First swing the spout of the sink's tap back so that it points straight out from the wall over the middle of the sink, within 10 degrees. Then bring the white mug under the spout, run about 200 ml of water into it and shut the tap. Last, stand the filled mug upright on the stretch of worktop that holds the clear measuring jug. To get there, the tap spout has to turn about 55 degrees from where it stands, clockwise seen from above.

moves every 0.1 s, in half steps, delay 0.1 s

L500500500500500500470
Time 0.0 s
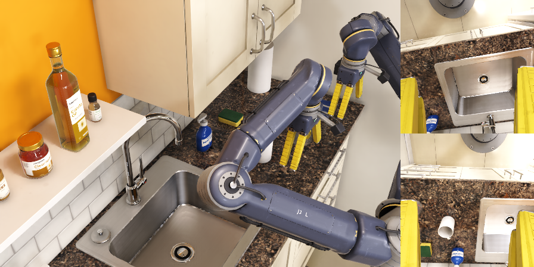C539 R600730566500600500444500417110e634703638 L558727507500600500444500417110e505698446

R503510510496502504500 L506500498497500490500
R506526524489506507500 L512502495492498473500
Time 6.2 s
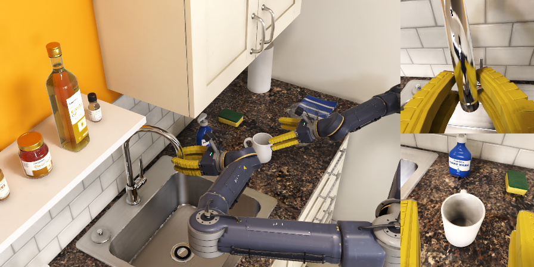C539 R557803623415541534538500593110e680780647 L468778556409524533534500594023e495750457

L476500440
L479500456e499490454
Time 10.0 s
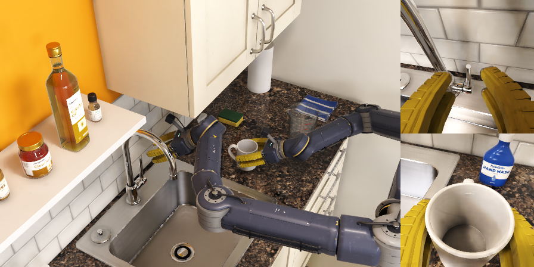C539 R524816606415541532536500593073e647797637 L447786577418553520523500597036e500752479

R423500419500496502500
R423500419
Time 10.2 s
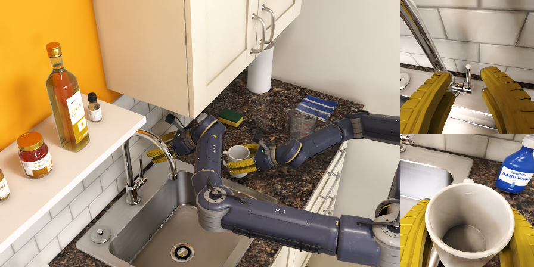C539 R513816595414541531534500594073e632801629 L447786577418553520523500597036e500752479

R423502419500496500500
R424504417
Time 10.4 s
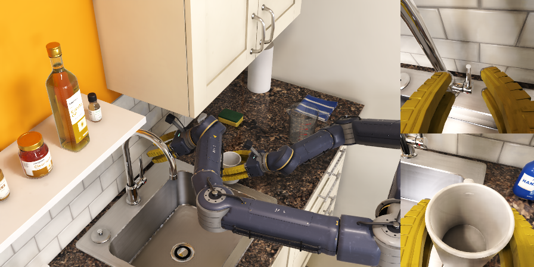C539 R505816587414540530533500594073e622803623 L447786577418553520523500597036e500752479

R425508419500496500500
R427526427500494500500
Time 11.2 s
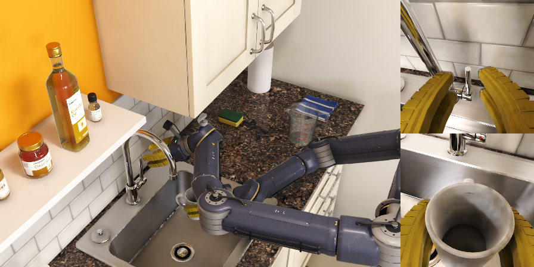C539 R476833559412541523525500597073e599807599 L441793579414547520523500597028e501756481

R435514425500488500500 L459546509503500512500
R448508438500490500500 L463536510
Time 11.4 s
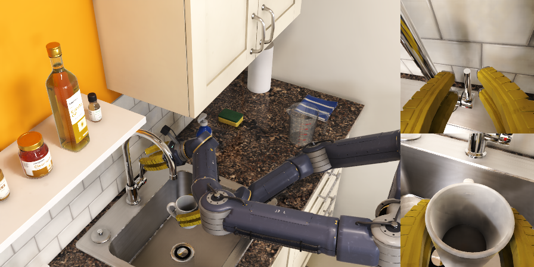C539 R469835551411541519521500598073e593806592 L437798580412543521523500597028e502759482

R463502457500492500500 L469522508
R481502479 L482510505
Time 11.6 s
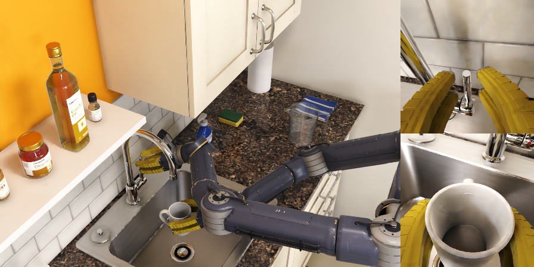C539 R464836545410540516518500598073e588804585 L433802581411541521523500597028e504761485

R494500494
hold
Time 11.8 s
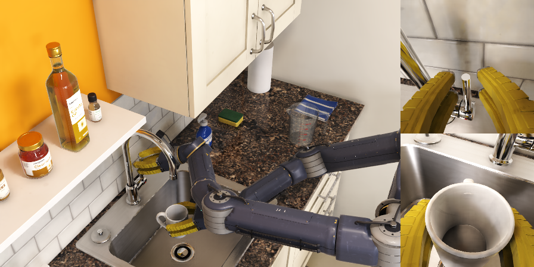C539 R462836543410541515516500599073e586803583 L432803581411541521523500597028e504762486

L500500498500500500479
R500500500
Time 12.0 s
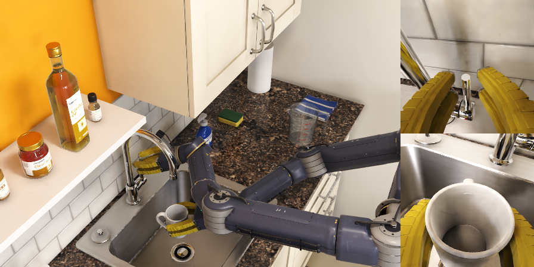C539 R462836543410541515516500599073e586803583 L432802581411541521523500597028e504762486

L500500500
hold
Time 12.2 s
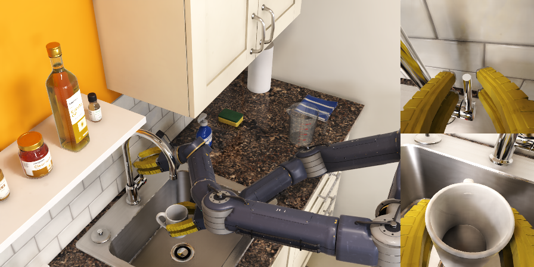C539 R462836543410541515516500599073e586803583 L432803581411541521523500597021e504762486

hold
hold
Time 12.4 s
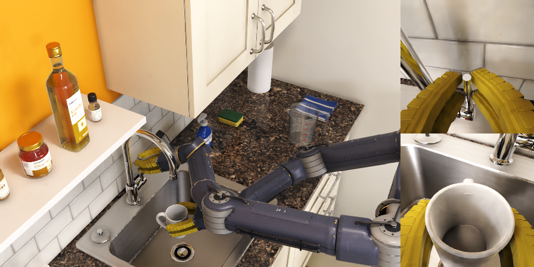C539 R462836543410541515516500599073e586803583 L432803581411541521523501597008e504762486

hold
L500500500502500500497
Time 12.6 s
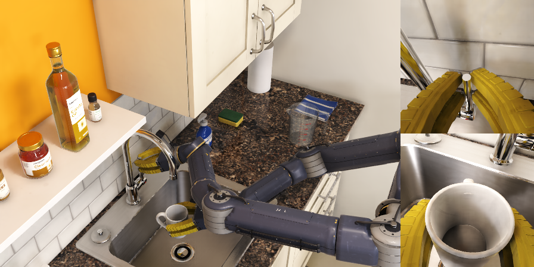C539 R462836543410541515516500599073e586803583 L432803581411541521523501597008e504762486

hold
hold
hold
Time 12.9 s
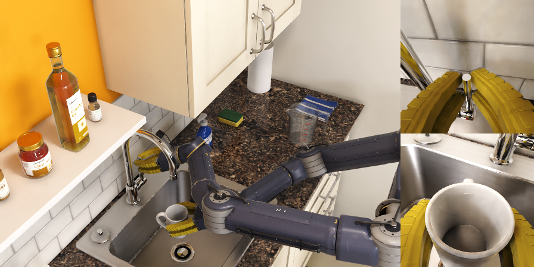C539 R462836543410541515516500599073e586803583 L432803581411541521523501597008e504762486

hold
hold
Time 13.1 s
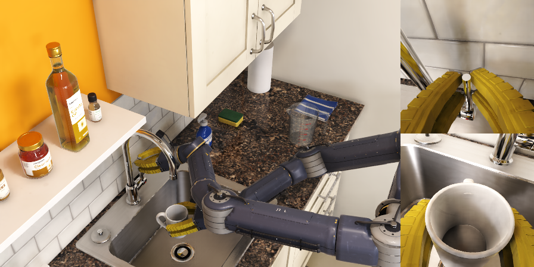C539 R462836543410541515516500599073e586803583 L432803581411541521523501597007e504762486

L500500500
hold
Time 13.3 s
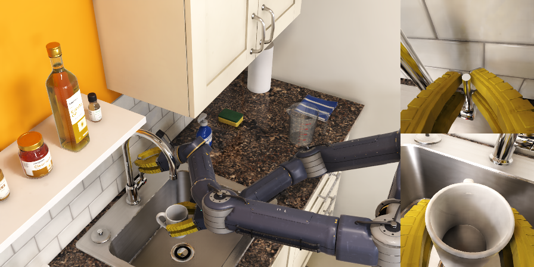C539 R462836543410541515516500599073e586803583 L432802581411541521523502597007e504762486

hold
L513502493506500504500
L525504486505500508500
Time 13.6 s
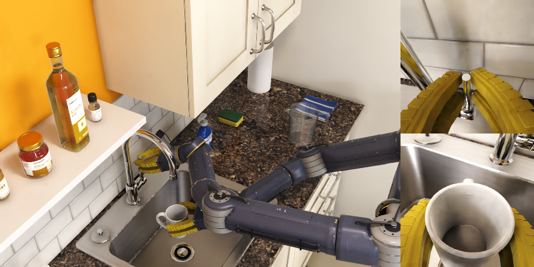C539 R462836543410541515516500599073e586803583 L432802581411541521523502597007e504762486

L533508482505500510500
L531510484505500508500
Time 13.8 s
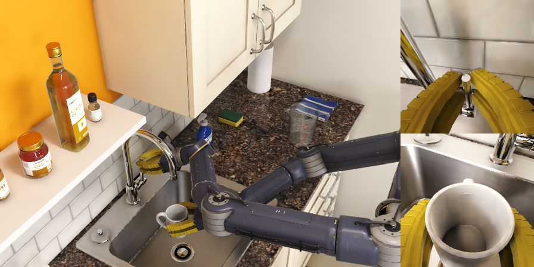C539 R462836543410541515516500599073e586803583 L434803580410538521523501597006e503763484

L521508489504502504500
hold
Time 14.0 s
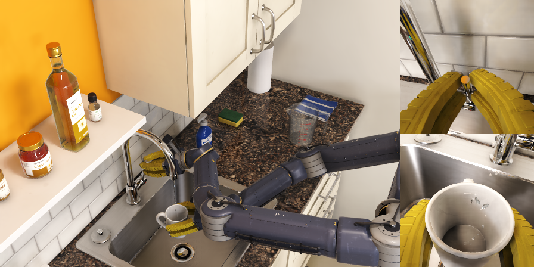C539 R462836543410541515516500599073e586803583 L437803578409534522523500597005e503765481

L504502498500500500500
hold
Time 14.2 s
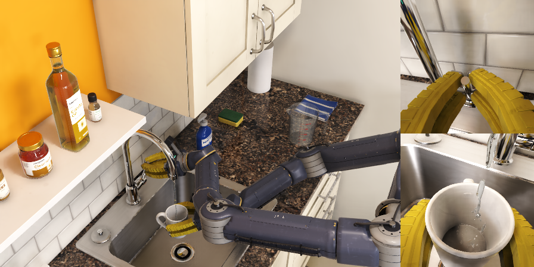C539 R462836543410541515516500599073e586803583 L438804577409534523524500597005e503765480

hold
hold
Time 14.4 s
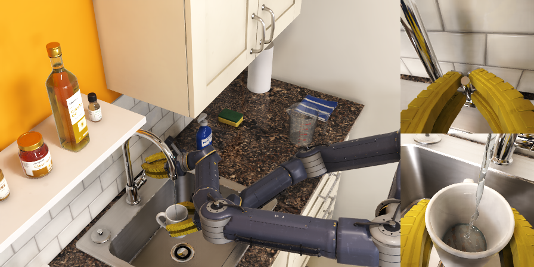C539 R462836543410541515516500599073e586803583 L438804577409534522524500597005e503765480

hold
hold
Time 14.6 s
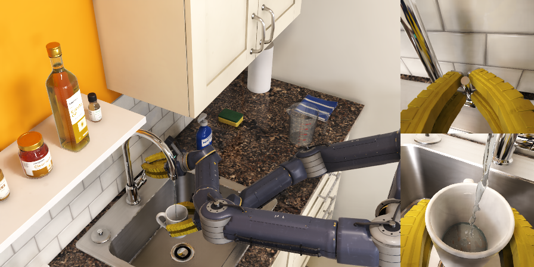C539 R462836543410541515516500599073e586803583 L438804577409534522524500597005e503765480

hold
hold
